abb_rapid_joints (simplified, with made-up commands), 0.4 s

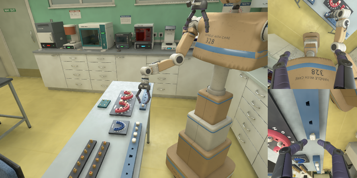R joints 29 -6 20 58 -12 -71 -135, 513 -236 58, 27 25 -93, -65 76 1, 28, tips 0 -22 145, 0 22 146. L joints 164 -18 -125 75 -21 81 -54, 281 -43 576, 0 0 -100, 0 -100 0, 126, tips 0 75 146, 0 -74 147. Torso joints 698. Base. Camera 1030 582 679, -42 -78 -46, -87 49 -3
T_ROB_R: MoveAbsJ [28.9,-6.5,19.6,57.9,-12.1,-71.4,-134.7], v10, fine, tool0;
T_ROB_R: g_MoveTo 28.1;
T_ROB_R: Set_thumb [0.0,-22.5,145.5];
T_ROB_R: Set_index [0.0,22.3,146.2];
T_ROB_L: MoveAbsJ [163.8,-18.2,-125.0,74.7,-20.9,80.7,-53.7], v10, fine, tool0;
T_ROB_L: g_MoveTo 126.1;
T_ROB_L: Set_thumb [0.0,74.6,146.0];
T_ROB_L: Set_index [0.0,-74.0,146.6];
Set_torso [697.6];
Set_base [0.0,0.0,0.0];

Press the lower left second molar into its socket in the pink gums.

T_ROB_R: MoveAbsJ [28.4,-8.1,20.0,67.2,-13.9,-80.0,-132.7], v100, fine, tool0;
T_ROB_R: g_MoveTo 28.2;
T_ROB_R: Set_thumb [0.0,-21.8,145.4];
T_ROB_R: Set_index [0.0,22.0,146.1];
T_ROB_L: MoveAbsJ [163.8,-18.3,-125.0,74.7,-20.9,80.7,-53.7], v10, fine, tool0;
